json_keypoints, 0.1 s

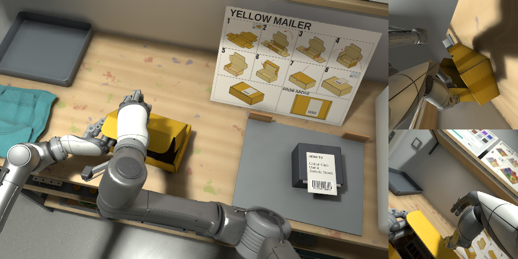R 522 206 218, 49 2 -87, 85 23 48, 64, tips 12 10 134, 26 91 135, 7 91 135, -11 44 71. L 554 300 107, 96 -27 -9, 27 96 -1, 0, tips 16 -37 134, 23 -50 134, 6 -53 132, -11 -47 60. Base. Camera 166 0 969, 43 8 -90, 22 -98 2
{"right": {"points": [463.7, 202.9, 322.7, 486.7, 195.8, 197.8, 558.1, 215.2, 238.3], "thumb": [12.0, 10.2, 133.8], "index": [25.5, 90.8, 135.2], "middle": [7.0, 90.8, 135.3], "ring": [-10.8, 43.6, 71.4]}, "left": {"points": [439.1, 332.6, 118.3, 556.7, 309.4, 106.8, 551.2, 290.2, 107.0], "thumb": [16.3, -36.7, 133.6], "index": [23.3, -50.2, 134.3], "middle": [6.3, -52.6, 132.0], "ring": [-11.0, -47.0, 60.1]}, "base": [0.0, 0.0, 0.000]}

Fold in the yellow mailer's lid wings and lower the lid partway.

{"right": {"points": [482.9, 211.5, 310.9, 496.4, 212.7, 184.4, 571.6, 223.8, 220.7], "thumb": [12.1, 9.8, 133.9], "middle": [7.0, 90.8, 135.1], "ring": [-10.8, 43.4, 71.2]}, "left": {"points": [439.0, 332.8, 117.8, 556.6, 309.5, 106.2, 551.1, 290.3, 106.5], "thumb": [10.2, -54.3, 127.3], "index": [20.3, -36.1, 127.0], "middle": [6.0, -50.0, 130.8], "ring": [-11.0, -47.1, 60.1]}}
